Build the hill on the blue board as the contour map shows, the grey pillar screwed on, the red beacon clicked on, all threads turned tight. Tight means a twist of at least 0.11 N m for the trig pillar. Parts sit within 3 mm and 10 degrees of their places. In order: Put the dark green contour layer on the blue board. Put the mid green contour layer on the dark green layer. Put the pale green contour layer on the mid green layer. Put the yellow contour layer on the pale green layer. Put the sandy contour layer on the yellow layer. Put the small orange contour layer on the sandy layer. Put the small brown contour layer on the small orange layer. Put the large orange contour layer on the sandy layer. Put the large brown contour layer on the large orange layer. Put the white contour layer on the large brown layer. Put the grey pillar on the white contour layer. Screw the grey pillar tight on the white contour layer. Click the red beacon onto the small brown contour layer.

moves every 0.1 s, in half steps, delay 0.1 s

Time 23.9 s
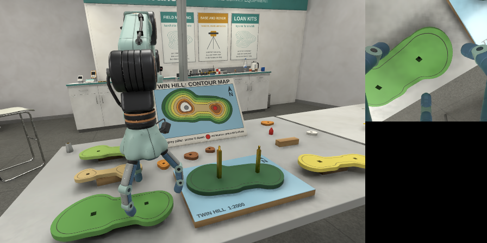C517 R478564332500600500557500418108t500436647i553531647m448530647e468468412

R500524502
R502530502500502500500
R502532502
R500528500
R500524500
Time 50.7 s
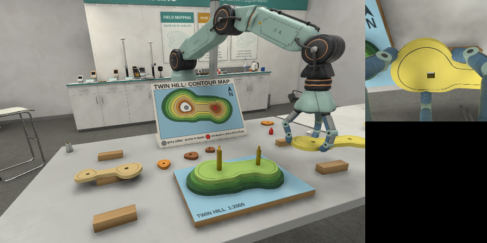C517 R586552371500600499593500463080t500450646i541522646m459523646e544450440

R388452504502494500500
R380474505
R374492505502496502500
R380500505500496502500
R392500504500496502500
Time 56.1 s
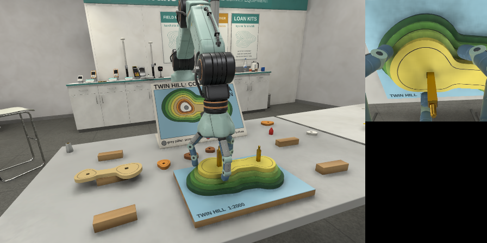C517 R520565358500600500595500469097t500443647i549528647m451528646e512453429

R466478507t500501500
R435478515
R409484520500502500500
R405490522500520500500
R415494519500540500500
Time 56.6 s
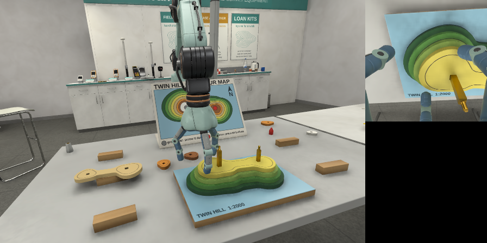C517 R504560361501600500594499467096t500444647i549528647m451528646e503446432

R433498515502562500500
R448498510502576500500
R456500510500584502500
R462500509500584502500
R464500507500584500500
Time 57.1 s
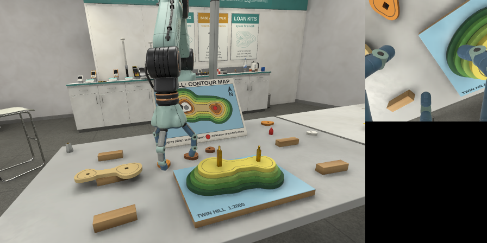C517 R488560365500600500554500416096t500444647i549528647m451528646e495443433

R466500507500584500500
R466500507500584500500
R466502507500584500500
R466502507500584498500
R466502507500584498500
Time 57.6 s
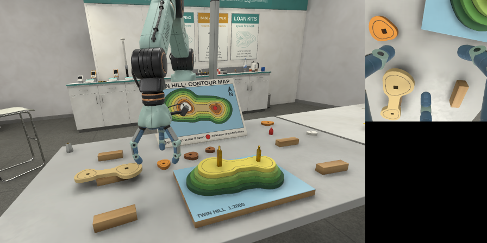C517 R478560367500600500477500403096t500444647i549528647m451528646e490443434

R468500507500582500500
R466502507500582500500
R464502507500584500500
R464502509502584500500
R462502509500584500500
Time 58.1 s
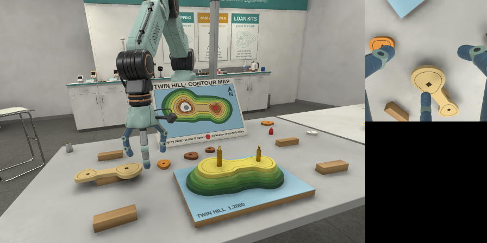C517 R469560369500600500414500449096t500444647i549528647m451528646e485443435

R460504508500582500500
R458506510500578500500
R460508510500568500500
R466510507500544500500
R474514505500522500500
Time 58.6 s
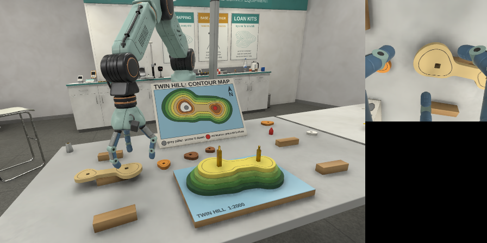C517 R458562371500600500401500516096t500444647i549528647m451528646e479445436

R486510503500508500500
hold
hold
hold
R500512500
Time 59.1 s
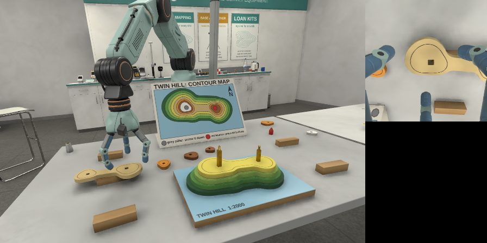C517 R456564372500600500402500522096t500444647i549528647m451528646e478446435

R498524500500502500500
R498530500
R498530500
R500528500
R500522500
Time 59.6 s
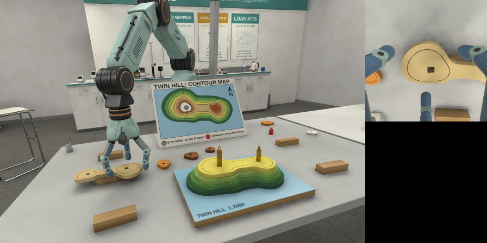C517 R455571372500600500403500523096t500444647i549528647m451528646e477451433

R500514500
hold
hold
hold
Rt500511500i489494500m511494500
hold
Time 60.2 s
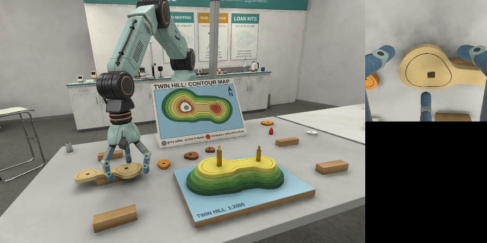C517 R455573372500600500403500523091t500447647i546527647m453527647e477452433

Rt500510500i489494500m511494500
Rt500511500i490494500m511494500
Rt500512500i490494500m510495500
Rt500507498i491495498m509495498
Rt500520494i474485490m526485490
Rt500532487i460477478m540476478
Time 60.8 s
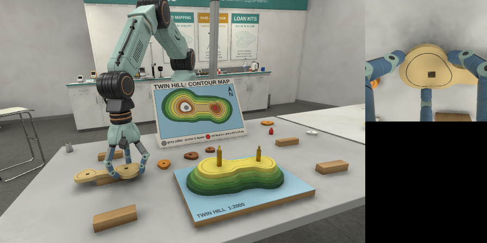C517 R455573372500600500403500523065t500459647i535520647m465520647e477452433

R502490500t500535485i457476475m543475475
R506470500
R514458499500486502500
R520458501500464502500
R522466499500442500500t500533487
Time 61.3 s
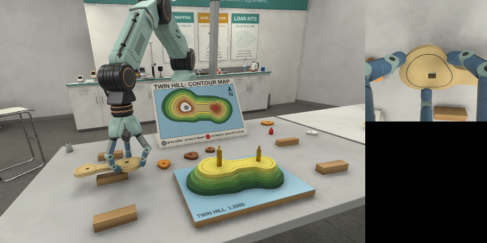C517 R458565372500600500401500510064t500461646i534520646m465521646e480446435

R522474499500424500500
R520482499500416500500
R518484499500414500500
R518486501500414500500
R518486499500414502500
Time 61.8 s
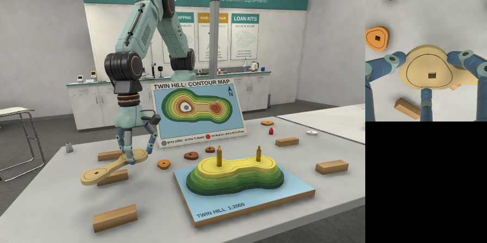C517 R463560372500600500422500438064t500461646i534520646m465521646e483442436

R518486499500414502500
R518488499502412500500
R518490499502414500500
R518490499500414500500
R518488499500414500500
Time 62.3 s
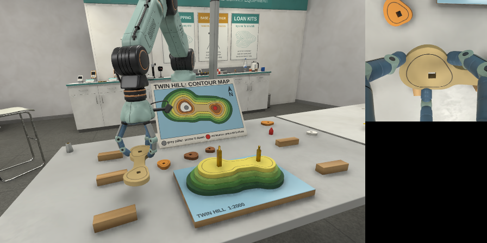C517 R468557372500600500493500400064t500461646i534520646m465521646e486439437

R518488499500414500500
R520490499500414500500
R522490501500414500500
R522490501500414500500
R524490499498412500500
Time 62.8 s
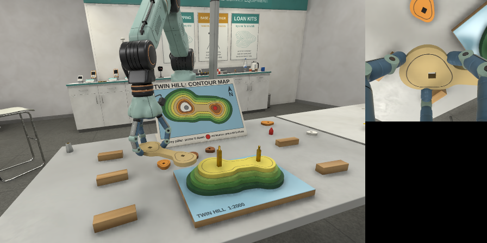C517 R474554372500600500568500427064t500461646i534520646m465521646e489437438

R534486499498420500500
R548478498500434502500
R568470499500454500500
R588462499500478500500
R586464499
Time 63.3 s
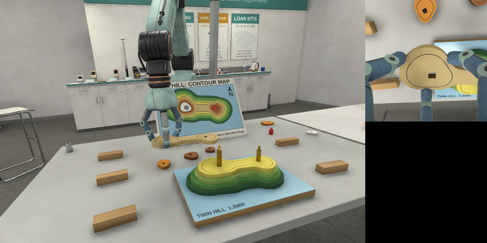C517 R489547371500600499596500471064t500461646i534520646m465521646e497432441

R564474500
R536486501
R514494499
R502498500
hold
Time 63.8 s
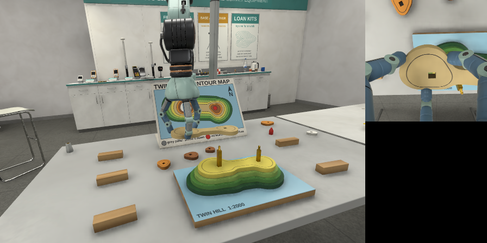C517 R499544371499600500596500471064t500461646i534520646m465521646e502430442

hold
R512500492
R523500483
R529500481
R529500483
R529500481500500498500
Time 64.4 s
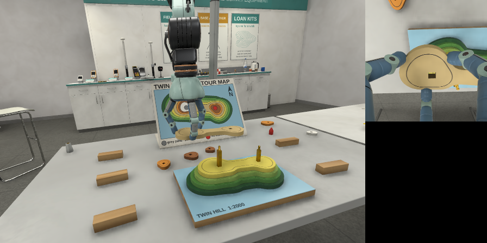C517 R504544368499600500596500471064t500461646i534520646m465521646e505433440

R529500481
R529500481
R529500481t500532487i457477475
R529500481
R529502481
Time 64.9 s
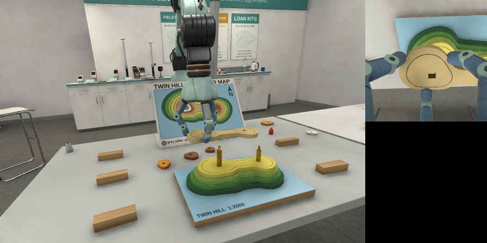C517 R512544363500600500596500471064t500461646i534521646m465521646e508437437

R529502481
R527504483
R522508487
R514510491
R508512494
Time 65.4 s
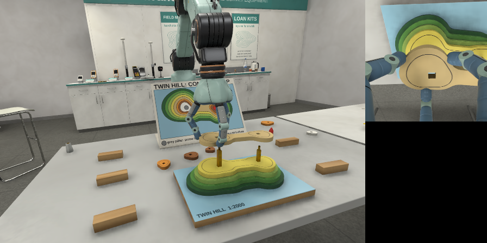C517 R519545358500600500596500471064t500461646i534521646m465520646e512442435

R502516498
R500516500
R500516500
R500510500i458476475m543476475
hold
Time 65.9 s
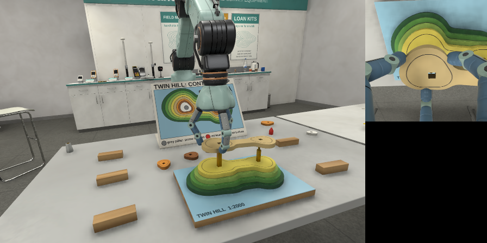C517 R519549358500600500596500471064t500461646i534521646m465520646e512444433

hold
hold
R498504500
R498512500500498500500
R500520500
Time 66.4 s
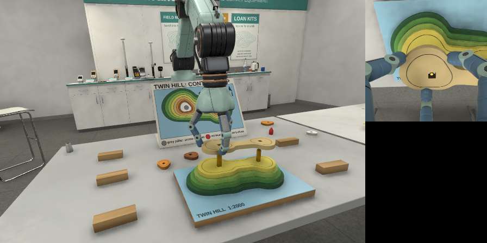C517 R519551358500600500596500472064t500461646i534521646m465521646e512444433

R500524500
R500526500
R500528500
R500532500
R500530500
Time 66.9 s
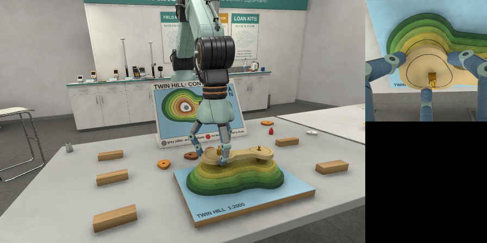C517 R519558358500600500596500472064t500461646i534521646m465521646e512449431

R500524500
R500514500
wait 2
Rt500525492i466481484m535481484
Rt500509498i487493497m513493497
Rt500499500i501500500m499500500
Rt500497500i502501500m498501500
Rt500495500i504502500m496502500
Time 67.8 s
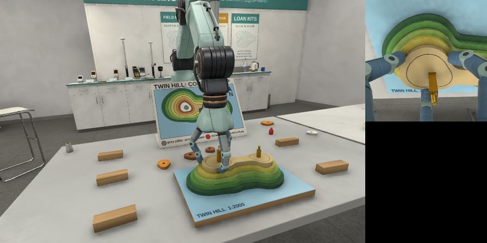C517 R519562358500600500596500472068t500459646i536521646m463522647e512451430

Rt500493500i506503500m494503500
Ri506503500
Ri504501500m497501500
R498498502t500499501i501500500
R492480506
